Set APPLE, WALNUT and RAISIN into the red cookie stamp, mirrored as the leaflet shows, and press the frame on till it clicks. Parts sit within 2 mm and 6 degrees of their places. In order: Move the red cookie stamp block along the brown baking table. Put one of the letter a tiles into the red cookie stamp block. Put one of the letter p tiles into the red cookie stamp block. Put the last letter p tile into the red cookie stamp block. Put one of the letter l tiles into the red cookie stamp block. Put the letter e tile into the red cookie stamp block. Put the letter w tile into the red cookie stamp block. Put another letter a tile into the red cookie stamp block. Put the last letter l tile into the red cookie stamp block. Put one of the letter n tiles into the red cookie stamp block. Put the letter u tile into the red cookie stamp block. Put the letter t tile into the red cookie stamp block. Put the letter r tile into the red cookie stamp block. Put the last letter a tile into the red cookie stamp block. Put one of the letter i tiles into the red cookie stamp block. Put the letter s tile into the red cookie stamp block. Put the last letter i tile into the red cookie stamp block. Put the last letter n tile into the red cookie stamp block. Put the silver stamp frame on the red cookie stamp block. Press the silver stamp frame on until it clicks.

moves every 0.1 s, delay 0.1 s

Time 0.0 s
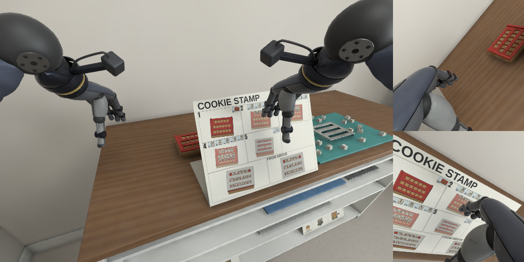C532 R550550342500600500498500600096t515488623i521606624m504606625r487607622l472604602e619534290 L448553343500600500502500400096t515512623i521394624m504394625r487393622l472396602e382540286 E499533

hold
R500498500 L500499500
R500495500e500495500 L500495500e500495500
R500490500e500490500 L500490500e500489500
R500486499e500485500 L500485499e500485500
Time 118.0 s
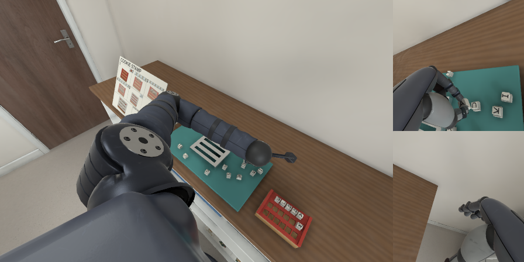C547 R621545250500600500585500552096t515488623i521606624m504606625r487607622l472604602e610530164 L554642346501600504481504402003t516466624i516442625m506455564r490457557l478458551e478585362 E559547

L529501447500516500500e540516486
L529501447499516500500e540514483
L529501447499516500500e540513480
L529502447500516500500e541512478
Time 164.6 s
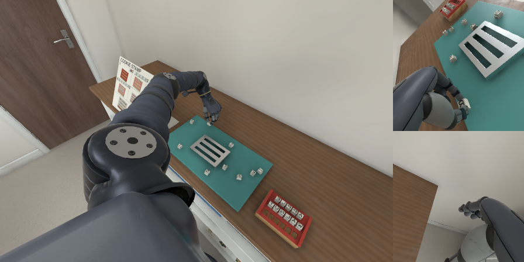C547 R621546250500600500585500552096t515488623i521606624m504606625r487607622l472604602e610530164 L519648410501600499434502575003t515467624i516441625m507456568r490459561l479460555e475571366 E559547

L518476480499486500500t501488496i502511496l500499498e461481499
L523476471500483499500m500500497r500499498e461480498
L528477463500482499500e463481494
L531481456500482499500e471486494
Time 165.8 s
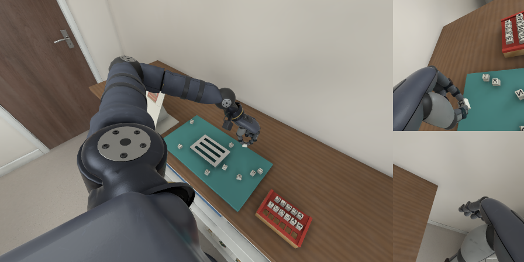C547 R621546250500600500585500552096t515488623i521606624m504606625r487607622l472604602e611530164 L553631358503600500401503516003t515466624i516442625m507455563r490457556l478458551e453559365 E559547

L523507449500487500500
L523508447500486500500
L523509445500484499500
L523509445500482499500
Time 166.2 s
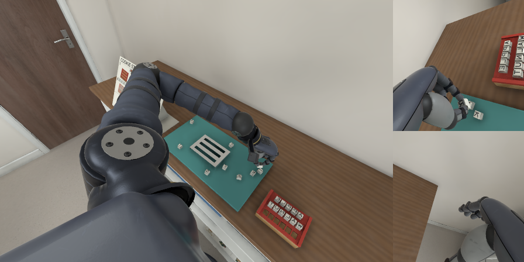C547 R621546250500600500585500552096t515488623i521606624m504606625r487607622l472604602e610530164 L563634335503600500400503497003t515466624i516442625m507455563r490457556l478458551e467565367 E559547

L521510444500480499500
L520511443500479500500
L520512442500476500500
L518512445500473500500e570539455
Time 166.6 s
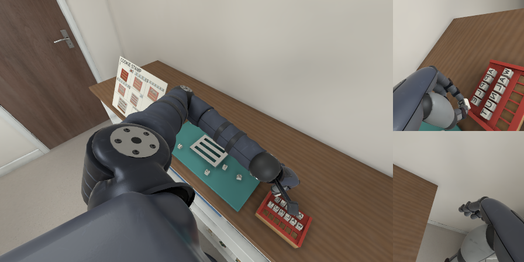C547 R621546250500600500585500552096t515488623i521606624m504606625r487607622l472604602e610530163 L573639310504600501405504468003t515466624i516442625m507455563r490457556l478458551e493583361 E559547

L515511452501474500500e562529453
L511509462501477501500t502488497r500500499e546524455
L506507475501482501500e528518465
L503505486500489500500
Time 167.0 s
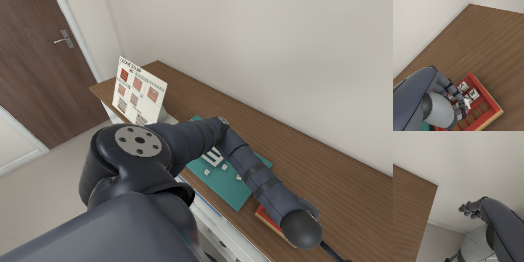C547 R621546250500600500585500552096t515488623i521606624m504606625r487607622l472604602e610530164 L580643289503600502424504435003t515466624i516442625m507455563r490457556l478458551e518597342 E559547

L501504494500494500500
L500503498
hold
hold
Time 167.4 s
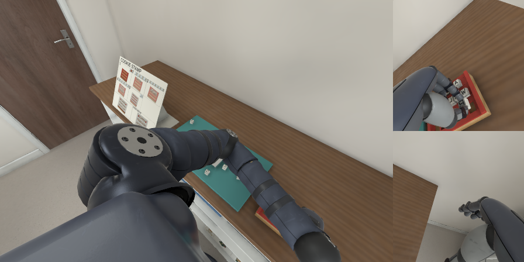C547 R621546250500600500585500552096t515488623i521606624m504606625r487607622l472604602e610530163 L581645284503600503433504426003t516466624i516442625m507455563r490457556l478458551e523601335 E559547

L500504499500500500500
L500508499500499500500
L500509500
L500508501
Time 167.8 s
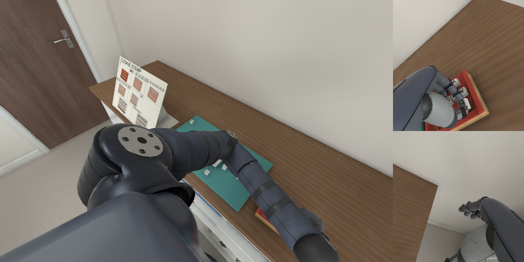C547 R621546250500600500585500552096t515488623i521606624m504606625r487607622l472604602e610530164 L581647284502600503433504426003t516466624i516442625m507455563r490457556l478458551e522602334 E559547

L500506500
L500505500
L500504500
L500503500
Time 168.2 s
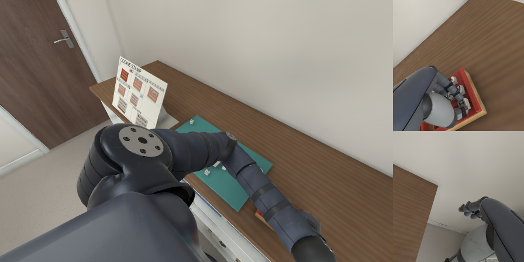C547 R621546250500600500585500552096t515488623i521606624m504606625r487607622l472604602e610530164 L581650284502600503433504426003t516466624i516442625m507455563r490457556l478458551e522603334 E559547

hold
hold
Lt502491497i501508498
Lt500497499i500503499
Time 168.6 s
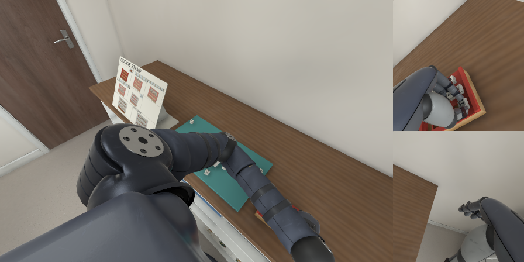C547 R621546250500600500585500552096t515488623i521606624m504606625r487607622l472604602e610530164 L581651284502600503433504426003t516466624i516441625m507455563r490457556l478458551e522603334 E559547

Lt500501500i500499500
Lt500502500i500498500
Lt500503500i500497500
Lt500503500i500497500
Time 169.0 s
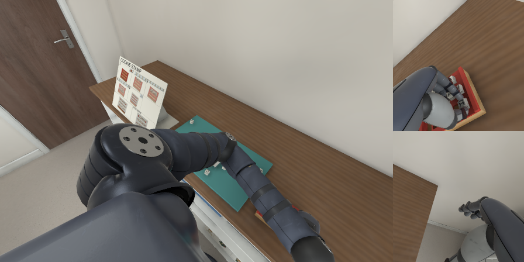C547 R621546250500600500585500552096t515488623i521606624m504606625r487607622l472604602e610530164 L581651284502600503433504426005t515467624i516439625m507455563r490457556l478458551e522603334 E559547

Lt500503500
Lm500500502r500501502l500501501
L500499500i499499500m500502504r500503503l500502503
L500491501499500501500m500501507r501503505l501502506
L500483502497500502500m500500504r500501506l501501503
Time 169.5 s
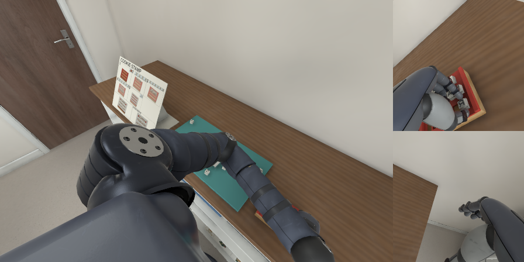C547 R621546250500600500585500552096t515488623i521606624m504606625r487607622l472604602e610530164 L581651284502600503433504426010t515470624i516436625m507456565r490458558l478459552e522603334 E559547

L497486507498501502500i500499500m500500503r500500505e499491510
L492493514m500500502r500501503l500500502
L487496525500501500500r500500502l500500502
L483497536m499500502r500500502
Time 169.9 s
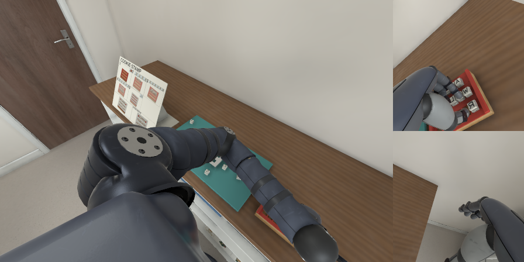C547 R621546250500600500585500552096t515488623i521606624m504606625r487607622l472604602e610530164 L579645288500600501432500426010t515471624i515435625m507457570r490460564l478460556e520600338 E559547

L479498546m499500502l500500502e462485535
L475498552499499500500m500500502e455480536
L474498555500497500500m500500502r500500501e450479533
L475498555500495500500m500500502l501501501e450479526
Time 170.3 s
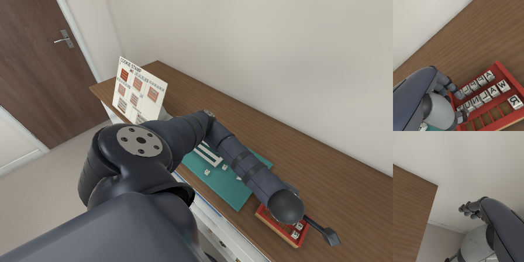C547 R621545250500600500585500552096t515488623i521606624m504606625r487607622l472604602e610530164 L570644307500600500433500426010t515471624i515435625m506457572r490460566l478460559e503594352 E559547

L475498554500494500500e450477522
L474499555500494501500
L474499555500494500500
L473499554500493500500
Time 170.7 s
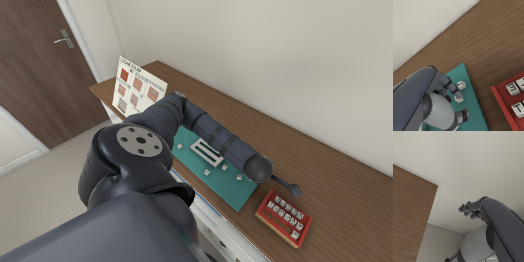C547 R621545250500600500585500552096t515488623i521606624m504606625r487607622l472604602e610530164 L559643331500600500439500421010t515471624i515435625m506457574r490460566l479461560e481584362 E559547

L472499553500492500500
L471499553500493500500
L470500553500494500500e462473499
L469500552500494500500e466473497
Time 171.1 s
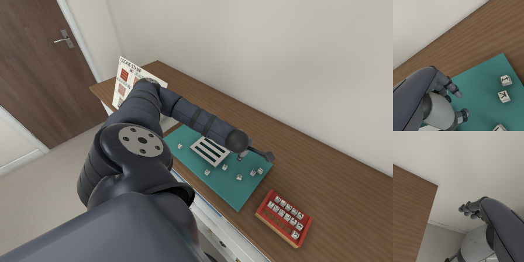C547 R621545250500600500585500552096t515488623i521606624m504606625r487607622l472604602e610530163 L546643355500600500448500415010t515471624i515435625m506457574r490460566l479461560e460573364 E559547

L468500551501494500500
L466501550501495500500
L465502549500496500500
L464502548500497500500
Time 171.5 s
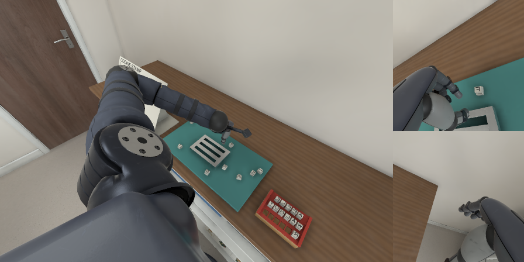C547 R621546250500600500585500552096t515488623i521606624m504606625r487607622l472604602e610530163 L532644378500600500455500411010t515471624i515435625m506457574r490460566l479461560e446563362 E559547

L463502548500498500500
L461503547
L460504545500501500500
L460505543501502500500
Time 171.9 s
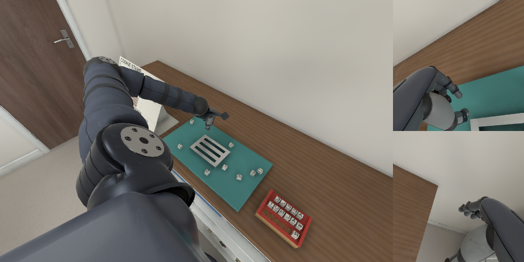C547 R621546250500600500585500552096t515488623i521606624m504606625r487607622l472604602e610530163 L515645400500600499458499409010t515471624i515435625m506457574r490460566l479461560e437556358 E559547

L463506537501503500500
L469506529500504500500
L477506520500503500500
L485506513501502500500
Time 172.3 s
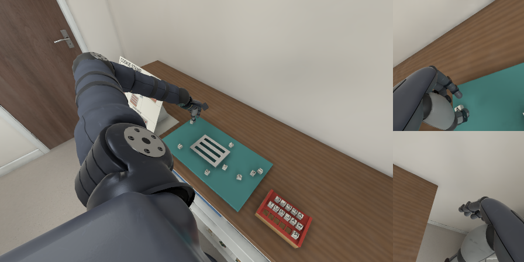C547 R621546250500600500585500552096t515488623i521606624m504606625r487607622l472604602e611530163 L499648416500600499454499411010t515471624i515435625m506457574r490460566l479461560e434553356 E559547

L492505507501502500500
L497503502500501500500
hold
hold
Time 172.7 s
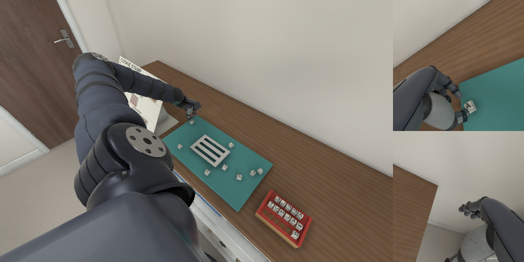C547 R621546250500600500585500552096t515488623i521606624m504606625r487607622l472604602e610530163 L494650420500600500451500413010t515471624i515435625m506457574r490460566l479461560e434553357 E559547

hold
L500505499500498500500
L500511499500497500500
L500512500
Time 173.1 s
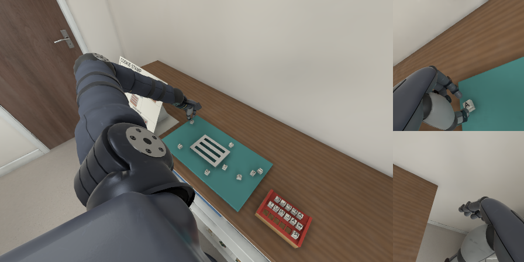C547 R621546250500600500585500552096t515488623i521606624m504606625r487607622l472604602e610530164 L494651420500600500453500412010t515471624i515435625m506457574r490460566l479461560e434554357 E559547

L501510500
L500508500
L499505500
L500502499
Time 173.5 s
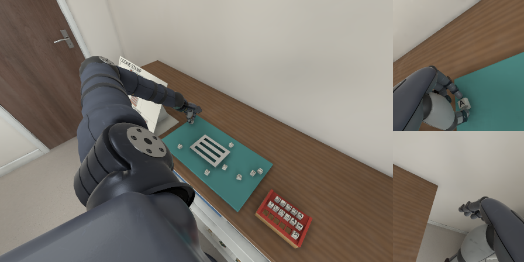C547 R621546250500600500585500552096t515488623i521606624m504606625r487607622l472604602e610530163 L494656420500600500454500411010t515471624i515435625m506457574r490460566l479461560e436556358 E559547

hold
hold
Lt500497500i500504500
Lt500496500i500505500
Li500505500
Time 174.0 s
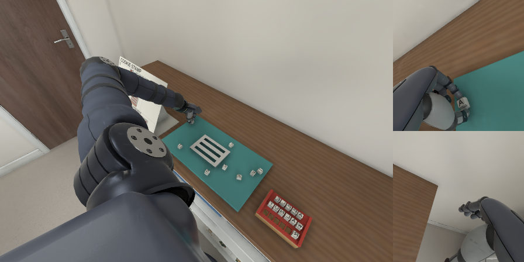C547 R621546250500600500585500552096t515488623i521606624m504606625r487607622l472604602e610530163 L494656419500600500454500411009t515470624i515435626m506457574r490460566l479461560e436556358 E559547

Lt500501500i500502500
Lt500496499i501506498m500500499r500500499l500500499
Lt500493498i501507497m500500497r500500497l500500498
Lt501491498i501507498l500500497
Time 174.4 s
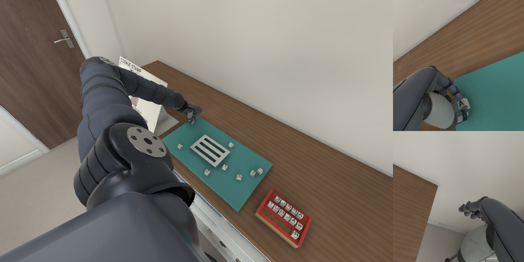C547 R621546250500600500585500552096t515488623i521606624m504606625r487607622l472604602e610530164 L494656419500600500454500411007t515469624i515438626m506457574r490460566l479461559e436556358 E559547

Lm500500497r500500497
Lm500500497r500500497l500499498
Lr500499498l500499498
Lt501493498i501506498m500500498r500499498
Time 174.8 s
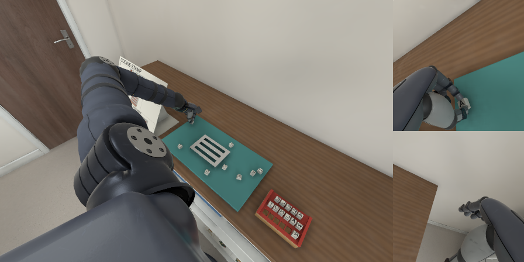C547 R621546250500600500585500552096t515488623i521606624m504606625r487607622l472604602e610530164 L494656420500600500454500411003t515466624i516441625m506457570r490460562l479461556e436556358 E559547

L500500500t501492498i501507498m500499498r500499498l500499498
L500491500
L500482500t500491498i501508498m500500497r500499498l500499498
L503481496502498499500t501490497i502510497m500500497
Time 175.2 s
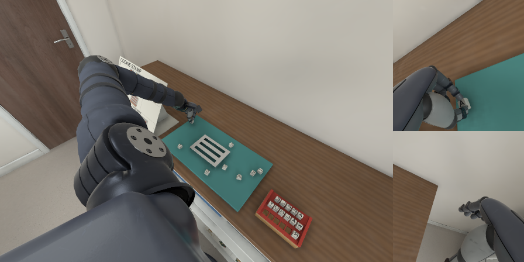C547 R621546250500600500585500552096t515488623i521606624m504606625r487607622l472604602e610530163 L494653419500600500454500411003t515466624i516441625m506456568r490459560l478459554e436555357 E559547

L509486490503496498500t501488496i502511496r500499498l500500498
L518489483502494499500
L528491476501492500500t501488496i501512496m500499498r499499498l500500499
L536492467501490500500
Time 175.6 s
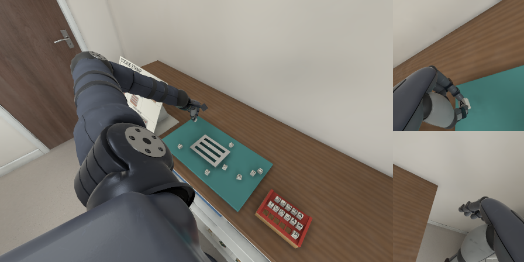C547 R621546250500600500585500552096t515488623i521606624m504606625r487607622l472604602e611530164 L500647414501600503460504408002t515465624i516441625m506456565r490458558l478459552e434552356 E559547

L540492461500490500500
L540493457500491500500
L539495455500493500500
L536497454500495500500e524518510
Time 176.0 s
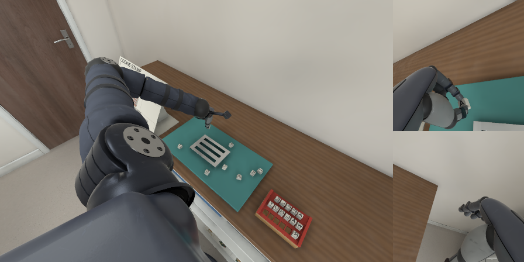C547 R621546250500600500585500552096t515488623i521606624m504606625r487607622l472604602e610530164 L518644396501600504474504404003t515465624i516441625m507455563r490458557l478459552e438557359 E559547

L535498454500497500500e527517510
L534498453
L533499450499501501500
L531499449499503501500
